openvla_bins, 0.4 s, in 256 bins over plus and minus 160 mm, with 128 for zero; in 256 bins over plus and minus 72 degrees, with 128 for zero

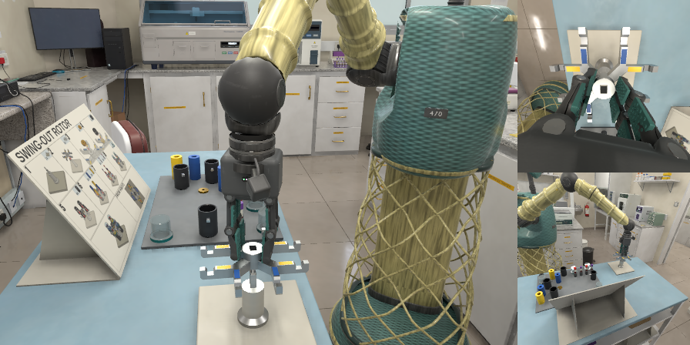R -9 108 591, 0 93 38, -99 -6 16, 34. Camera 475, 1 -93 -37

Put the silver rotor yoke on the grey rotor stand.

129 135 130 128 128 128 0
